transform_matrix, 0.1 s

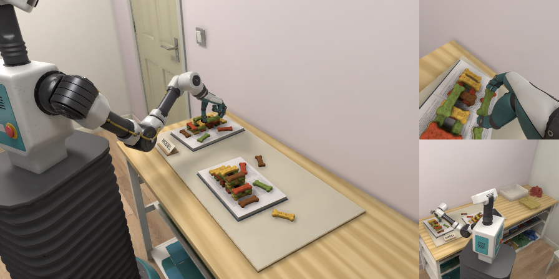R 624 -280 91, 0 -1 -100, 86 -52 0, 65, tips 15 6 124, 24 85 125, 6 87 125, -10 42 56, -22 42 51. Base. Camera -509 -897 734, 75 42 -51, 47 -88 -5
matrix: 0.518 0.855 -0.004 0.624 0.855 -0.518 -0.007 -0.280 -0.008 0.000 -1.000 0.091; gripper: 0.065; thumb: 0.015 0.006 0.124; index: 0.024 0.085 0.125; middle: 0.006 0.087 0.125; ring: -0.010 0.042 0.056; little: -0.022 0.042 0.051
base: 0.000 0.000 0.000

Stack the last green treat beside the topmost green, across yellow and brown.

matrix: 0.473 0.881 -0.005 0.622 0.881 -0.473 -0.006 -0.250 -0.008 -0.002 -1.000 0.096; gripper: 0.050; thumb: 0.015 0.019 0.124; index: 0.023 0.077 0.125; middle: 0.006 0.085 0.125; ring: -0.010 0.041 0.057; little: -0.021 0.042 0.051
